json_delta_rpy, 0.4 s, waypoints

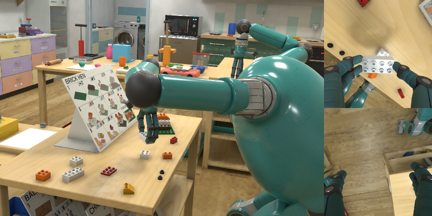R 248 -461 943, 0 1 -100, 0 100 1, 126, tips 0 -75 146, 12 74 147, -12 74 147. L 429 198 815, 1 0 -100, 76 -65 1, 58, tips 0 37 145, 12 -38 146, -12 -37 146. Base. Camera -54 1261 1251, 36 -89 -28, -92 -39 5

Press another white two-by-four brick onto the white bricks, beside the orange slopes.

{"right": {"position": {"x": 0.0, "y": -0.1, "z": 0.2}}, "left": {"position": {"x": 36.3, "y": -140.3, "z": 13.3}, "rotation": {"roll": 0.2, "pitch": 0.2, "yaw": 26.2}, "grip": 0.34, "thumb": {"thumb_x": 0.0, "thumb_y": -25.3, "thumb_z": -6.7}, "index": {"index_x": 0.0, "index_y": 20.0, "index_z": -4.0}, "middle": {"middle_x": 0.0, "middle_y": 21.0, "middle_z": -4.0}}, "base": {"forward": 0.1, "left": 0.1, "turn_left": 0.0}}
